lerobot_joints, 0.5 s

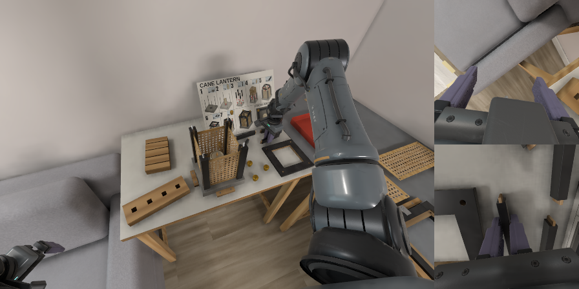R joints -42 124 -48 81 6 34 -119, 242 -754 16, 0 0 -100, 81 -58 0, 16. L joints 39 -11 -6 83 -12 -108 23, 638 95 127, 25 -7 -96, 0 -100 7, 94. Torso joints 412. Base. Head -63 48. Camera 196 -70 683, 30 -59 -75, -89 -46 0
{"right_j1.pos": -42.1, "right_j2.pos": 124.2, "right_j3.pos": -47.7, "right_j4.pos": 81.0, "right_j5.pos": 5.8, "right_j6.pos": 33.7, "right_j7.pos": -118.9, "right_grip.pos": 17, "left_j1.pos": 39.3, "left_j2.pos": -11.3, "left_j3.pos": -5.9, "left_j4.pos": 82.8, "left_j5.pos": -12.2, "left_j6.pos": -108.2, "left_j7.pos": 23.0, "left_grip.pos": 100, "t1.pos": 411.8, "forward.pos": 0.0, "left.pos": 0.0, "turn_left.pos": 0.0, "pan.pos": -62.9, "tilt.pos": 48.5}

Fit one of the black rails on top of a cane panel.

{"right_j1.pos": -40.0, "right_j2.pos": 125.6, "right_j3.pos": -49.2, "right_j4.pos": 82.4, "right_j5.pos": 5.6, "right_j6.pos": 34.2, "right_j7.pos": -117.8, "right_grip.pos": 0, "left_j1.pos": 39.3, "left_j2.pos": -11.3, "left_j3.pos": -5.9, "left_j4.pos": 82.7, "left_j5.pos": -12.2, "left_j6.pos": -108.2, "left_j7.pos": 23.0, "left_grip.pos": 100, "t1.pos": 411.8, "forward.pos": 0.1, "left.pos": 0.1, "turn_left.pos": 0.0, "pan.pos": -62.9, "tilt.pos": 48.5}
